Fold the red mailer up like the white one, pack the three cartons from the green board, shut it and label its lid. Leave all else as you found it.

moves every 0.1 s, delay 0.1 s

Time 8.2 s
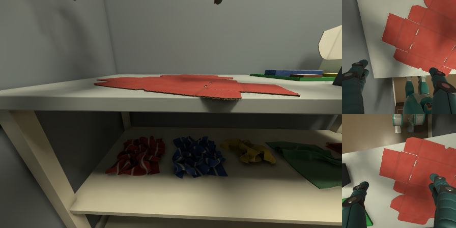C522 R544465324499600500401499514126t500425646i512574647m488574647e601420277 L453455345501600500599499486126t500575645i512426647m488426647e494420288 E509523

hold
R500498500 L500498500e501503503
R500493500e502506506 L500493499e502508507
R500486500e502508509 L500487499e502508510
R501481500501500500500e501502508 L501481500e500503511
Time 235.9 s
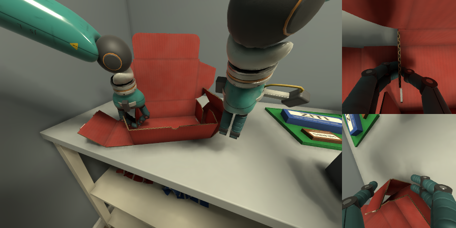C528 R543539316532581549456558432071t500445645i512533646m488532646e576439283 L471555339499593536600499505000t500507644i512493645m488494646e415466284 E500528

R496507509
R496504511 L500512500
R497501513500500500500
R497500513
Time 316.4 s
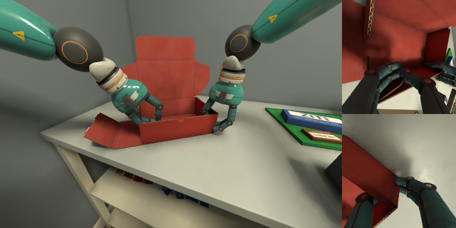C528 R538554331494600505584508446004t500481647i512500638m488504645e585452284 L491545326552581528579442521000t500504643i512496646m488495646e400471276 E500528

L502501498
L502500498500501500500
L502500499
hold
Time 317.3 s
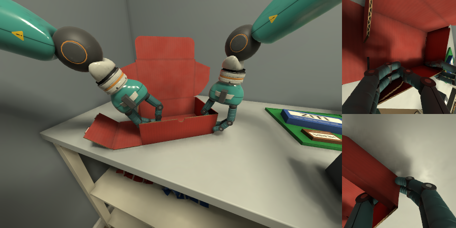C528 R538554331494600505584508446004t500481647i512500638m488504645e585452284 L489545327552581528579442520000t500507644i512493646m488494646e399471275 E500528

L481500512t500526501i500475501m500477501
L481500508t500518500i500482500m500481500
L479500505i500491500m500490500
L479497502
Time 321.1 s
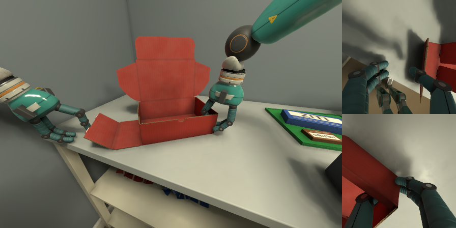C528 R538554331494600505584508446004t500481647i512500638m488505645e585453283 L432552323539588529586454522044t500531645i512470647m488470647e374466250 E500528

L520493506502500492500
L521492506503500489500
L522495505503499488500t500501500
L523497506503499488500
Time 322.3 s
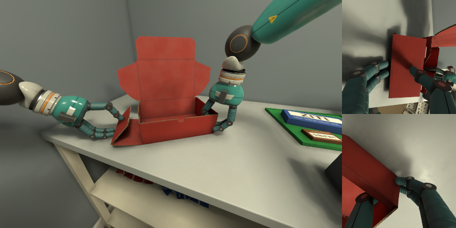C528 R538554331494600505583508446004t500481647i512500638m488505645e585453283 L456550329571560536559421516044t500531646i512470647m488470647e377486251 E500528

L504493501502500495500
L504490501501500496500t500501500
L507486502e499493502
L510485503i500501499m500502499e501486507
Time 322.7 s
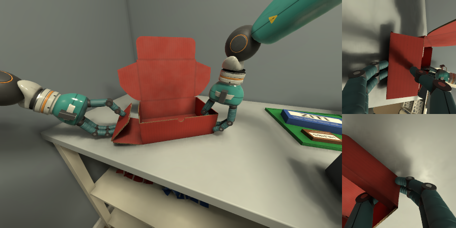C528 R539554331494600505583508446004t500481647i512500638m488505645e585452284 L458546329574556537554417515046t500532646i512469647m488469647e376486250 E500528

L513486505499500503500
L516486505499500506500
L518488505498500509500t500499500
L519491505497500511500m500502500
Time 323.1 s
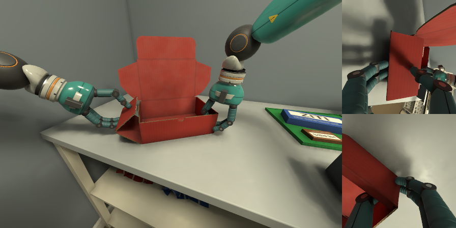C528 R539553331494600505583508446004t500481647i512500638m488504645e585452284 L464540331570562536561422516046t500533646i512470646m488469646e379475257 E500528

L519493506497500512500t500498499m500503500
L520494506496501513500
L519496505496501515500
L517498505496500516500
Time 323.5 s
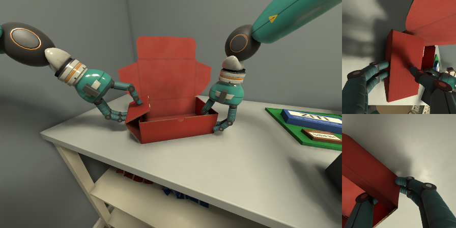C528 R539553331494600505583508446004t500481647i512500638m488504645e585452284 L472538333557576532574436519044t500531645i512470646m488470646e390461268 E500528

L514499505496500517500t500499500
L512500505496500516500
L507500503498499511500
hold
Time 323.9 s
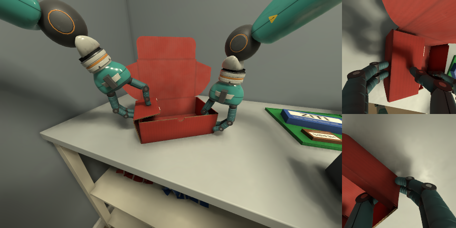C528 R538554331494600505583508446004t500481647i512500638m488504645e585452284 L477538334540587529586454522044t500531645i512470646m488470646e401454275 E500528

hold
hold
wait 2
L500501501
L500502501
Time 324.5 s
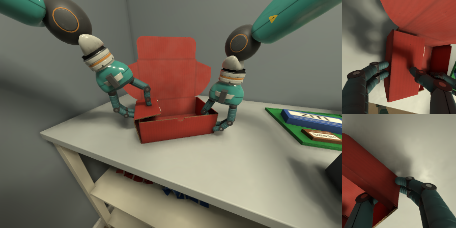C528 R538554331494600505583508446004t500481647i512500638m488504645e585452284 L477538334539587529586454522044t500531645i512470646m488470647e402454276 E500528

hold
hold
Lm500501500
hold
L501501501500501501500t500509500i500491500m500491500
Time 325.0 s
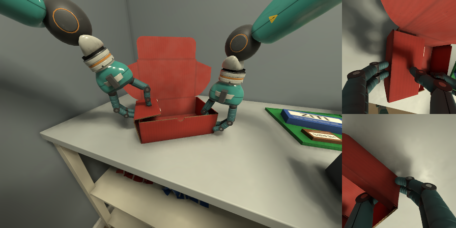C528 R538554331494600505583508446004t500481647i512500638m488504645e585452284 L476538334539587529586454522044t500531645i512470646m488470646e402454276 E500528

L501502501500501503500t500515500i500487500m500485500
L502502500501501505500t500517500m500485500
L502502499502501506500t500513500m500492500
L502502499503500504500t500508500m500498500
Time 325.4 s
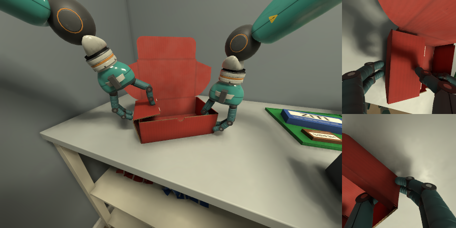C528 R538554331494600505583508446004t500481647i512500638m488504645e585452284 L477539334534589530589459520072t500547645i512458646m488457647e404452277 E500528

L501504499503499500500
L501505498504498495500t500501500m500501500
L500506497505498493500t500499500
L500507497505498492500t500497500
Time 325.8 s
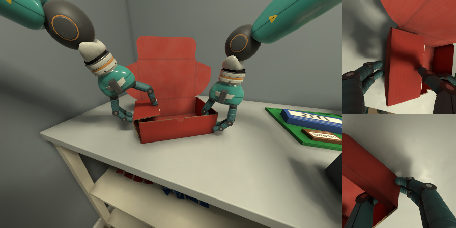C528 R538554331494600505583508446004t500481647i512500638m488504645e585452284 L477540333537585536586454520076t500550645i512457646m488457647e402453276 E500528

L501507497505498492500t500496500
L501505498504499494500t500495500e491509496
L501503499502500497500t500495500e496503498
hold
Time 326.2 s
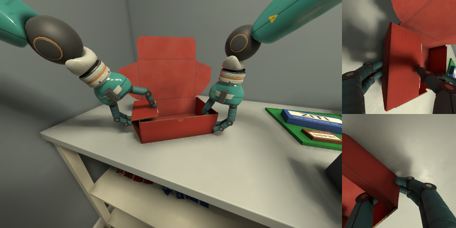C528 R539553331494600505583508446004t500481647i512500638m488504645e585452284 L478542332544580542582445518071t500546645i512457646m488457647e398457274 E500528

Lt500497500
Lt500497500
hold
hold
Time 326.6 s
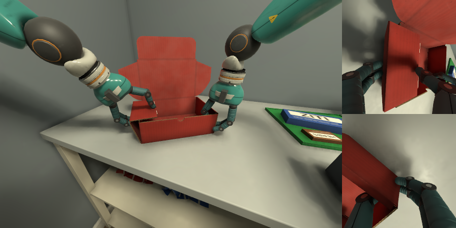C528 R538554331494600505583508446004t500481647i512500638m488504645e585452284 L478542332544579542582445518069t500543645i512457646m488457647e398457274 E500528

hold
L500501501500500498500t500499501
L501502501500501495500
L501502501500501495500t500500501
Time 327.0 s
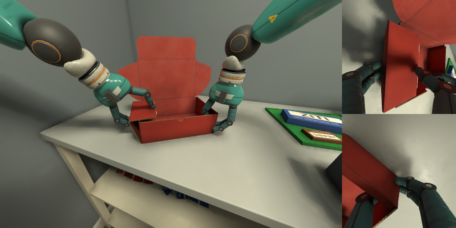C528 R538554331494600505583508446004t500481647i512500638m488504645e585452284 L478542333547578541580442518068t500542646i512457646m488457647e398458273 E500528

L501502501501501496500
L502503501501501497500
L502504501500500498500t500500499
Lt500500499
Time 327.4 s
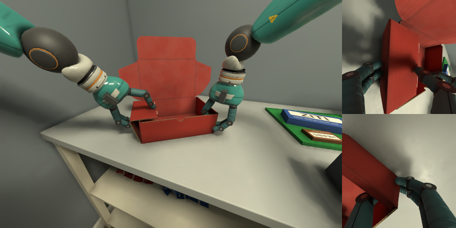C528 R539554331494600505583508446004t500481647i512500638m488504645e585452284 L479543333551575541577438517069t500543646i512457646m488457647e396460273 E500528

hold
Lm500502500
hold
L501501501
L502500501500501499500
L503500501499501498500
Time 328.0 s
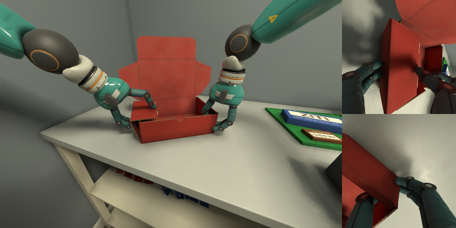C528 R539554331494600505583508446004t500481647i512500638m488504645e585452284 L479543333551575541577438517069t500544645i512457646m488457646e397459273 E500528

L503499501m500503500
L504499501499501499500
L503499500499501498500
L503499500m500505500
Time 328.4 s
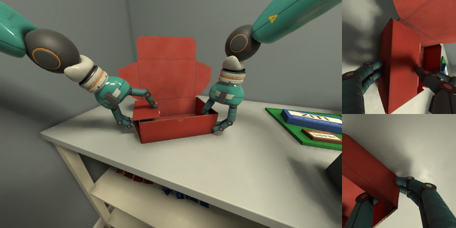C528 R539554331494600505583508446004t500481647i512500638m488504645e585452284 L480543333553575539576437517070t500544645i512457646m488456646e398458274 E500528

hold
L502500501
Lm500506500
hold
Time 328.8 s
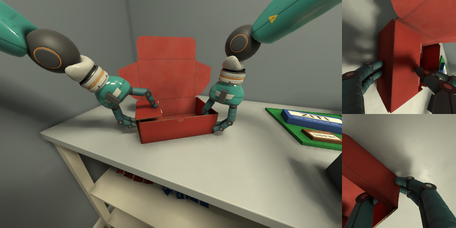C528 R539554331494600505583508446004t500481647i512500638m488504645e585452284 L480542333554574539575436517070t500544645i512457646m488455646e398458274 E500528

Lm500507500
L501501501499500500500i500505500m500503500
L501503501498500505500m500501500
L502505501498499510500i500505500
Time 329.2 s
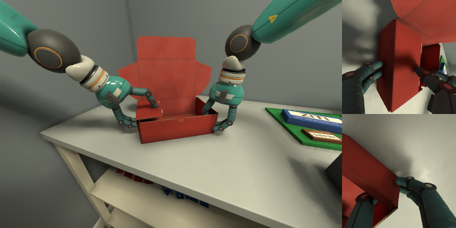C528 R539554331494600505583508446004t500481647i512500638m488504645e585452284 L480543333554575538576437517069t500544645i512459646m488456646e400457275 E500528

L502507501497499513500i500500501
L501507501497499513500t500493500i500503500m500505500
L500506501497500512500i500504500
L500505501498500511500m500505500
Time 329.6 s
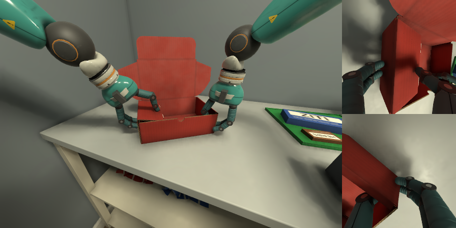C528 R538554331494600505583508446004t500481647i512500638m488504645e585452284 L481545333539585536586452520064t500541645i512462647m488458646e407454278 E500528

L499505501498500510500t500494500i500505500m500505500e519492507
L499505500498500510500t500494500i500505500m500505500e519492507
L500503500498500508500i500505500m500505500e513496505
Lt500495499i500505499m500505499
